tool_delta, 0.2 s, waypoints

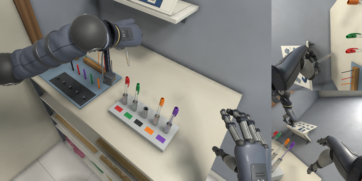R 258 372 215, -6 42 90, -3 -91 42, 96, tips 15 -12 123, 21 106 124, 4 106 125, -13 107 122, -28 104 102. L -10 290 484, -16 62 77, -95 11 -29, 0, tips 17 -37 106, 19 -54 108, 7 -45 64, -10 -42 57, -21 -41 52. Base. Camera 553, 6 72 69, 100 -8 0

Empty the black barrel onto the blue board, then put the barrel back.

R500500500t500500500i500500500m500500500r500500500l500500500 L484509518485509492500t501497499i501504498m500500501r500500500l500501500 B500500500
